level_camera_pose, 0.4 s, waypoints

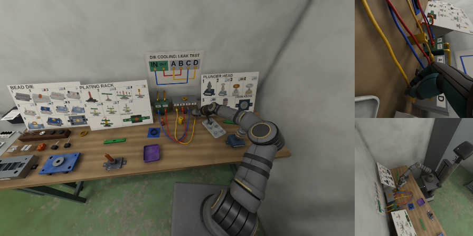R 138 635 610, 13 86 48, -97 0 26, 0, tips 13 31 105, 14 48 106, 6 37 54. Base. Head 3 47. Camera 661, 0 74 68, 100 0 0
R534659403513586548403500526000t500500500i500500500m500500500 B500500500 E500500

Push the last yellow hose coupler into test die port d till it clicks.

R534655402503586550400501505000t500508498i501493498m500500502
